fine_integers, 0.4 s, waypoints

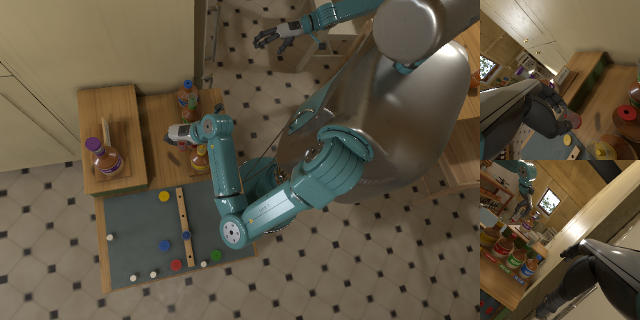R 354 -201 311, 33 34 -88, 62 63 48, 96, tips 15 -12 123, 21 106 124, 4 106 125. L 402 266 263, 0 0 -100, -88 -47 0, 25, tips 15 -27 124, 24 -67 125, 7 -67 124. Base. Camera 165 535 1194, 4 -33 -94, -83 -54 15
35415,-20118,31116,10926,26633,6773,9600,1502,-1208,12305,2121,10569,12423,406,10636,12531,40157,26589,26325,26898,-16202,-36,2513,1483,-2658,12392,2385,-6676,12539,671,-6666,12437,0,0,0

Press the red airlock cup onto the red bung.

35401,-20139,31130,10924,26634,6787,9600,1500,-1198,12308,2123,10560,12426,403,10630,12534,41708,17520,27483,26285,-17106,37,994,1787,-5270,11475,2134,-5049,12040,621,-5436,11949,2,-2,0
